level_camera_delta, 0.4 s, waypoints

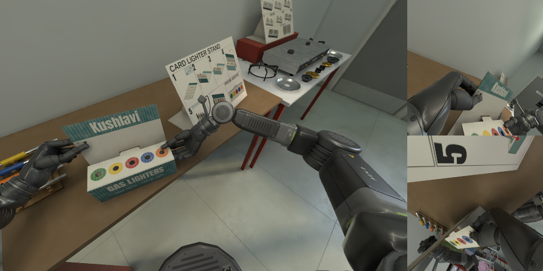R -116 409 306, -90 -1 -43, -5 100 8, 0, tips 15 43 124, 21 54 125, 4 53 125, -13 51 121, -28 49 109. L -330 356 265, 89 8 45, 43 19 -88, 0, tips 21 -44 124, 26 -57 128, 6 -49 123, -10 -43 56, -22 -42 51. Base. Camera 491, 2 75 66, 100 -3 0

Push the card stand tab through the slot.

R500500500500500500500t499534481i498477488m501493497r501495497l501499499 L505504492508500504500t489465478i492528487m499510495r500500500l500500500 B500500500
